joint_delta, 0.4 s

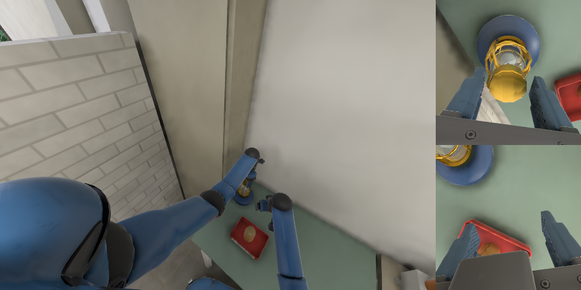R joints -18 7 103 0 -90 0, 524 -71 165, 32 11 -94, 31 -95 0, 80. L joints -15 41 53 0 -94 144, 644 60 170, 0 0 -100, -78 -63 0, 56. Torso joints 845. Base. Camera 108 30 927, 69 27 -68, 36 -93 0

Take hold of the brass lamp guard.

L500502497500501741460 B500500500
